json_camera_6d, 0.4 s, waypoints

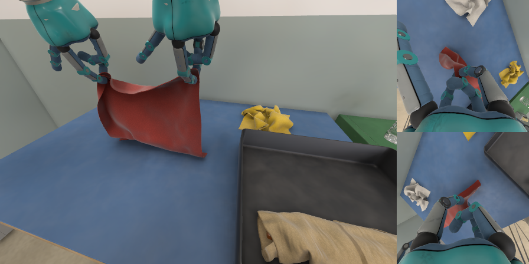R -7 -101 265, 8 51 86, -31 83 -46, 0, tips 0 -6 122, -18 0 79, 0 7 122, -101 0 103. L -198 -124 315, 9 50 86, 11 -87 49, 0, tips 0 -1 117, 98 0 106, 0 -13 126, 17 0 79. Base. Head 11 35. Camera 277, 0 -81 -58
{"right": {"position": [-0.007, -0.101, 0.265], "rotation": [0.947, 0.228, -0.228, -0.312, 0.829, -0.464], "gripper": 0.000, "thumb": [0.000, -0.006, 0.122], "index": [-0.018, 0.000, 0.079], "middle": [0.000, 0.007, 0.122], "ring": [-0.101, 0.000, 0.103]}, "left": {"position": [-0.198, -0.124, 0.315], "rotation": [-0.990, -0.052, 0.134, 0.111, -0.866, 0.487], "gripper": 0.000, "thumb": [0.000, -0.001, 0.117], "index": [0.098, 0.000, 0.106], "middle": [0.000, -0.013, 0.126], "ring": [0.017, 0.000, 0.079]}, "base": [0.000, 0.000, 0.000], "head": [0.200, 0.618]}

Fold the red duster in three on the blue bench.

{"right": {"position": [-0.012, -0.072, 0.258], "rotation": [0.947, 0.221, -0.234, -0.310, 0.818, -0.484], "gripper": 0.000, "thumb": [0.000, -0.002, 0.119], "index": [-0.018, 0.000, 0.079], "middle": [0.000, 0.003, 0.120], "ring": [-0.101, 0.000, 0.103]}, "left": {"position": [-0.203, -0.092, 0.307], "rotation": [-0.990, -0.055, 0.130, 0.115, -0.849, 0.516], "gripper": 0.000, "thumb": [0.000, -0.001, 0.116], "index": [0.098, 0.000, 0.107], "middle": [0.000, -0.009, 0.125], "ring": [0.017, 0.000, 0.080]}, "base": [0.000, 0.000, 0.000], "head": [0.199, 0.619]}
